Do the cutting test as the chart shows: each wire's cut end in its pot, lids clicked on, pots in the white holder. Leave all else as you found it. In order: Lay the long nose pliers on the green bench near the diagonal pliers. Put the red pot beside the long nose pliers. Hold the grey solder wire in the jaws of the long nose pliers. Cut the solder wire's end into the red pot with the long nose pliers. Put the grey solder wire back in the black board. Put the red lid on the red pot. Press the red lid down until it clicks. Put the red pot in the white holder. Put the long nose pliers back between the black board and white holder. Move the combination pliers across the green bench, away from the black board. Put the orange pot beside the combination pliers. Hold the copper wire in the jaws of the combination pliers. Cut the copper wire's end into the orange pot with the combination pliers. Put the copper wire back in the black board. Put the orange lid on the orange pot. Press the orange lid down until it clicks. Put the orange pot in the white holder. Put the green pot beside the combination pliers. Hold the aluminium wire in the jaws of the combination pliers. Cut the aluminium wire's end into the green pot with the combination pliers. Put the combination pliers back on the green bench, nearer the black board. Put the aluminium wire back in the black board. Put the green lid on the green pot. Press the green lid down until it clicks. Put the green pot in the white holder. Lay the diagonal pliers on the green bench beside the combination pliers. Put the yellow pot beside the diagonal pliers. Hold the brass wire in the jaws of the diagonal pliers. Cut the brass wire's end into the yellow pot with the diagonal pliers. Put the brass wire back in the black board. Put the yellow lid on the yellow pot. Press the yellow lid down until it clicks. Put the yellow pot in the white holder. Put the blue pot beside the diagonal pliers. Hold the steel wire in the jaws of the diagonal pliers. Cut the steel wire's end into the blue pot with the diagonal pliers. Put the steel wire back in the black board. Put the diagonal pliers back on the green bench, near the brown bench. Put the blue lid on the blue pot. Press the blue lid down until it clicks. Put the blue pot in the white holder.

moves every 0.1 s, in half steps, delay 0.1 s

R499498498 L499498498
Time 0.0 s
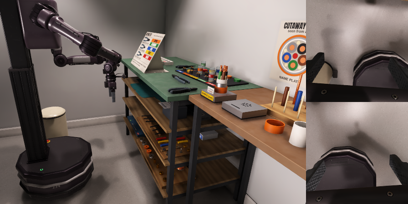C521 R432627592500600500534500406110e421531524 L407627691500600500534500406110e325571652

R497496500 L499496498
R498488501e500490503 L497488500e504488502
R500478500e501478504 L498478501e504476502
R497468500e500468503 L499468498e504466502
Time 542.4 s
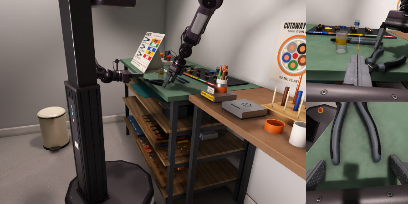C521 R523586545463591520547500588110e556475474 L486577566597500524524500403000e389511570

L502500499
L512500492
L522500486
L528500484
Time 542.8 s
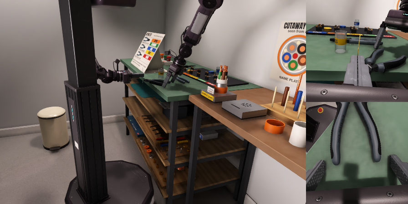C521 R523586545463591520547500588110e556475474 L488577565597500524524500403000e390511570

L524500485
L513500491
hold
hold
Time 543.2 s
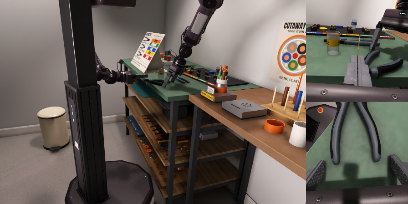C521 R523586545463591520547500588110e556475474 L493577562597500524524500403000e393512568

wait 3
L497500500
hold
L497498500
L497498500
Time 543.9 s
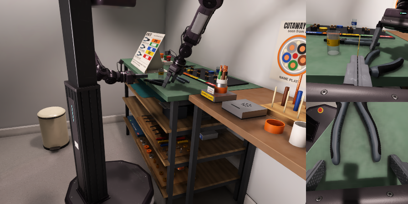C521 R523586545463591520547500588110e556475474 L493577563597500524524500403000e393512568

hold
R497500500500500500494
hold
R499498498
R499498498
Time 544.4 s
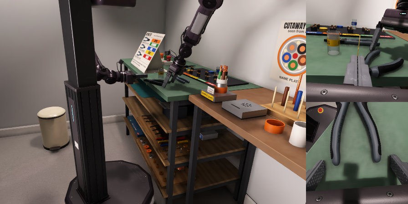C521 R523586545463591520547500588110e556476474 L493577563597500524524500403000e393512568

hold
R497498500500500500494
hold
R499500498500500500494
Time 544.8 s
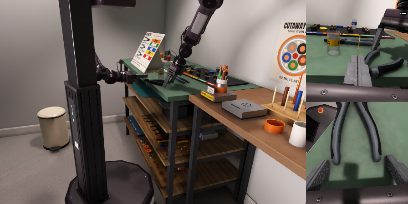C521 R523586545463591520547500588098e556475474 L493577563597500524524500403000e393512568

hold
R499498498500500500494
hold
R498498501500500500494
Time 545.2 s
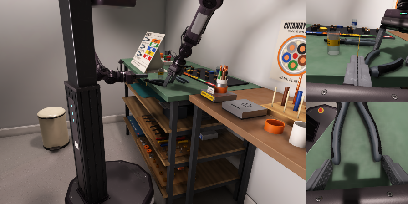C521 R523586545463591520547500588086e556475473 L493577563597500524524500403000e393512568

hold
R497500500500500500494
hold
R499498498502500499494
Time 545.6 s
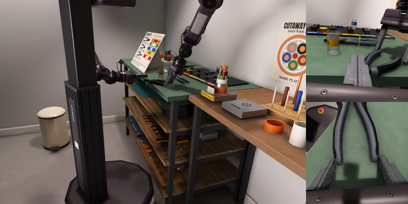C521 R523586545462591520547500588074e556476474 L493577563597500524524500403000e393512568

R499498498
R499500498500500500494
hold
R497498500500500500494
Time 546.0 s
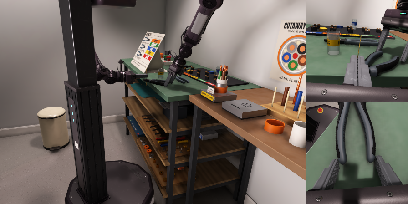C521 R523586545463591520547500588062e556476473 L493577563597500524524500403000e393512568

hold
R497498500500500500494
hold
R497498500500500500494
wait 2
